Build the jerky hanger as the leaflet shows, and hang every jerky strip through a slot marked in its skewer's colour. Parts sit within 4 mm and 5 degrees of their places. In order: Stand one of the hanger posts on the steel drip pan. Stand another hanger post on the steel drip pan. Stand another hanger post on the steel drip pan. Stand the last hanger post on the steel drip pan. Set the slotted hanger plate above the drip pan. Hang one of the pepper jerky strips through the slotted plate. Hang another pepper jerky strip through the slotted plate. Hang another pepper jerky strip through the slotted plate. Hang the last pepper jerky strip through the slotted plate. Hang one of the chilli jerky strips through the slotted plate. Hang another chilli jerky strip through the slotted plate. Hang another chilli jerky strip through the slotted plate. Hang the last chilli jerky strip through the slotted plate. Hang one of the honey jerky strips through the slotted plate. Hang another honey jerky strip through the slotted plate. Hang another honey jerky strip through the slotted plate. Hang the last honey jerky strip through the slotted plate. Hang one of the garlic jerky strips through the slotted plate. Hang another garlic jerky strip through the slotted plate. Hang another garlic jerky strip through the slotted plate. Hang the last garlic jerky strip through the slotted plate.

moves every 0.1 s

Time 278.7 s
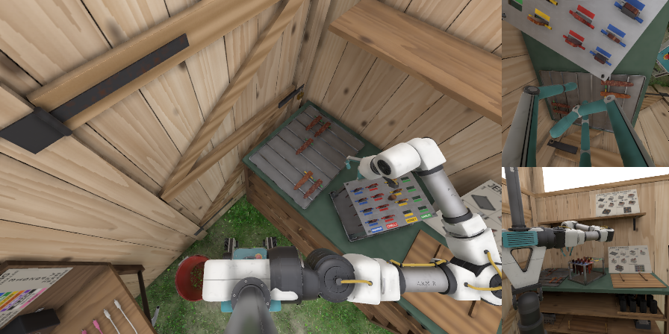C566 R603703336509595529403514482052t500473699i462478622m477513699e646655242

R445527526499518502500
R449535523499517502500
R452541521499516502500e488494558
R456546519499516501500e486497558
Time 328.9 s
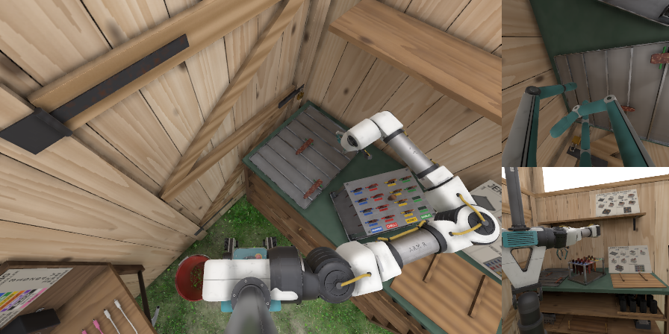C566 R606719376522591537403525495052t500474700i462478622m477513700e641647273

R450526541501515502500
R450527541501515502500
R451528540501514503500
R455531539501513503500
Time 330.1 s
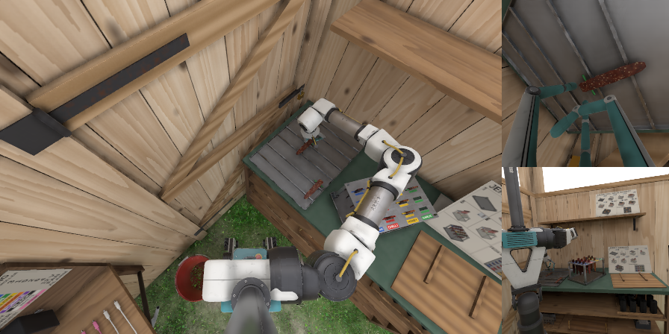C566 R581748402528592527407520530052t500474700i462478622m477513700e612649316

hold
hold
hold
R499506497
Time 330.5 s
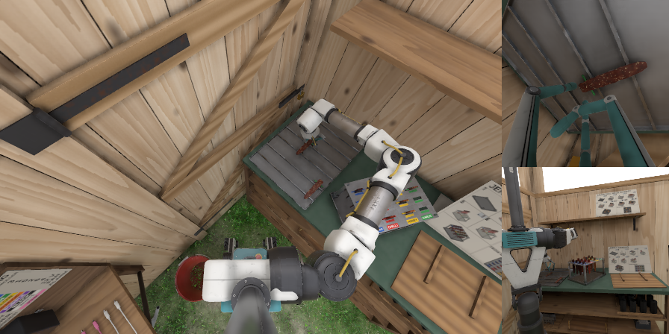C566 R581749402529592528407520530052t500474700i462478622m477513700e612649317

R499512496500499500500
R499516496
R499515497
R499510498
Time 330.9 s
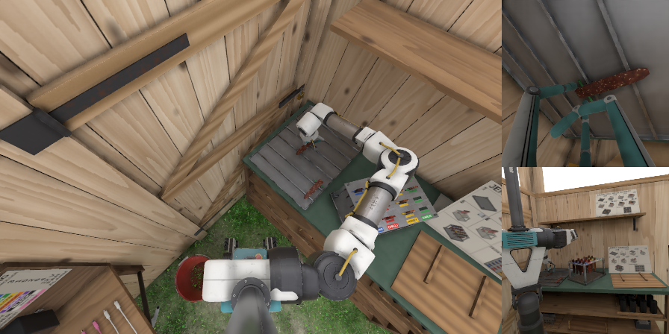C566 R581754401528592528406520529052t500474700i462478622m477513700e612651317

R499505499
R499502499
hold
hold
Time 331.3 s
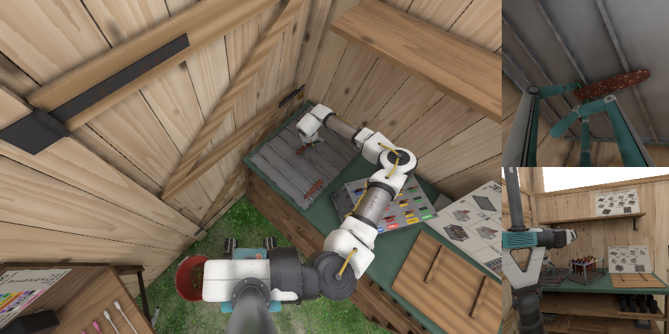C566 R581755402528592528406520529052t500474700i462478622m477513700e611652317

hold
Rt500502500m502498500
hold
Rt500502500m502499500
Rt500502500m503499500
Rt500502500
Rt500502500m502498500
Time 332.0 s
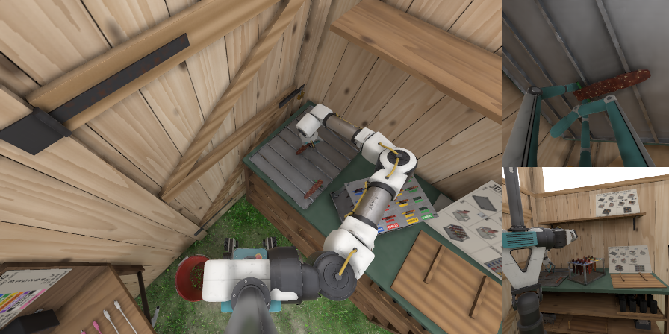C566 R581755402528592528406520529046t500477700i462478622m481511700e611652317

Rt500502500m503498500
Rt500503500m503498499
Rm503497499
Rt500503499m503497499
Rt500504499
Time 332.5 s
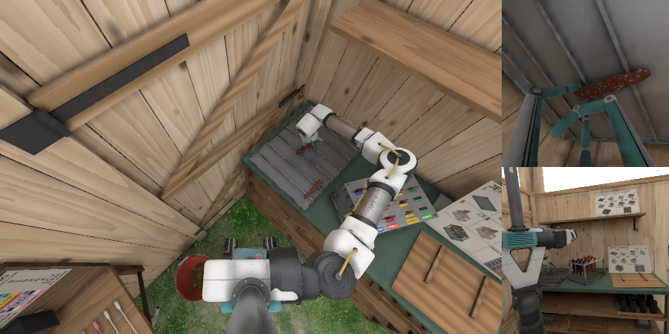C566 R581755402528592528406520529045t500478700i462478622m482511700e611652317

hold
hold
R499495498
R498491498
R496482496
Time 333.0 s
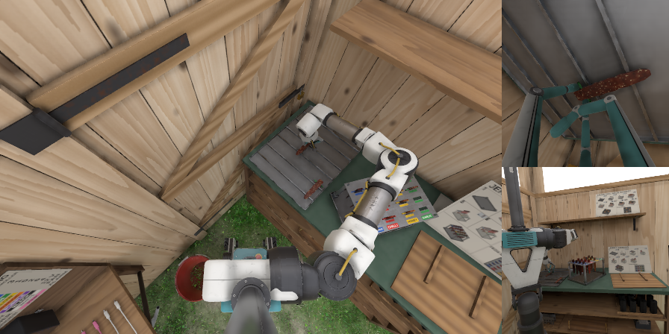C566 R581754401528592528406520529044t500479700i462478622m482511700e612652317

R493472494500499500500
R490460490500498500500
R487450486500497499500e508478490
R485444481500496499500e510475488
